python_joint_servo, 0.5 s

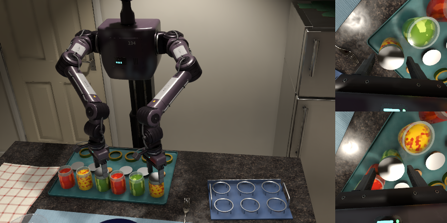R joints 92 -3 -126 52 -61 23 17, 591 -29 106, 0 0 -100, -73 -69 0, 72. L joints 89 24 -114 60 -68 11 83, 599 213 105, 0 0 -100, -71 -71 0, 72. Torso joints 919. Base. Camera 1780 501 1101, -85 -16 -49, -16 99 -4
right.servo_j([1.612, -0.049, -2.206, 0.904, -1.065, 0.402, 0.292])
right.gripper.move(0.072)
left.servo_j([1.552, 0.422, -1.992, 1.042, -1.187, 0.194, 1.446])
left.gripper.move(0.072)
torso.move(0.919)
base.move(0.000, 0.000, 0.000)

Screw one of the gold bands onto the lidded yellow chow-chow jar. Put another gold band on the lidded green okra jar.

right.servo_j([1.682, 0.030, -2.194, 1.119, -1.041, 0.352, 0.196])
left.servo_j([1.589, 0.532, -1.955, 1.252, -1.216, 0.125, 1.519])
